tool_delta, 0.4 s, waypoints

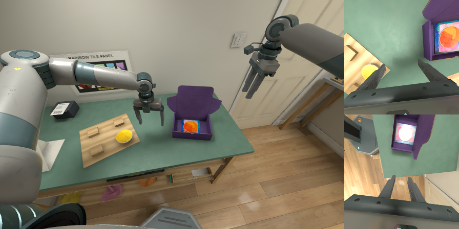R 363 354 488, 0 100 -1, 8 1 100, 44. L -118 537 454, 0 100 0, 100 0 -10, 116. Base. Head 9 46. Camera 655, 0 72 69, 100 0 0

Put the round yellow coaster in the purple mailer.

R500500500 L469387501501500500500 E499500
